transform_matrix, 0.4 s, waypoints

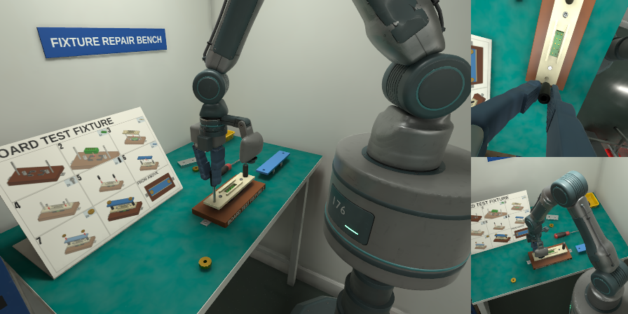R 445 -190 125, 0 0 -100, -61 79 0, 17. Base. Camera 589 408 483, -29 -85 -43, -95 32 0
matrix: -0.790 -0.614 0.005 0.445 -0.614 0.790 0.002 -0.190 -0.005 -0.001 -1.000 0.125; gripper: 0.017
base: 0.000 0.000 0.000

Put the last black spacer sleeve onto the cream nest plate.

matrix: -0.789 -0.614 0.006 0.445 -0.614 0.789 0.002 -0.190 -0.006 -0.002 -1.000 0.115; gripper: 0.014
